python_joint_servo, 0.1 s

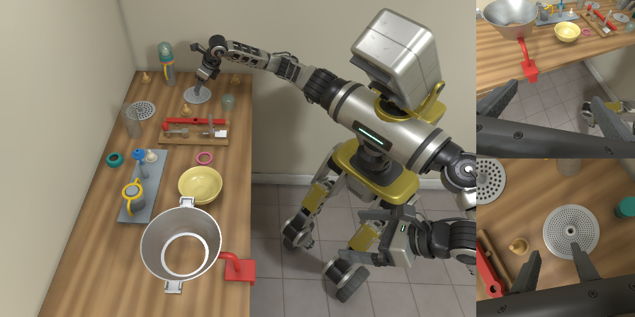R joints -48 52 77 104 -124 95 33, 196 -675 83, 20 -35 -91, -89 -46 -2, 46. L joints 55 61 -23 127 -72 77 -16, 369 142 251, 26 -74 -62, -96 -25 -10, 110. Torso joints 378. Camera 778 220 896, -42 -48 -77, -76 65 1
right.servo_j([-0.843, 0.904, 1.348, 1.808, -2.160, 1.661, 0.576])
right.gripper.move(0.046)
left.servo_j([0.964, 1.070, -0.396, 2.220, -1.253, 1.349, -0.287])
left.gripper.move(0.110)
torso.move(0.378)

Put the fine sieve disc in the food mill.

right.servo_j([-0.835, 0.902, 1.272, 1.726, -2.207, 1.569, 0.570])
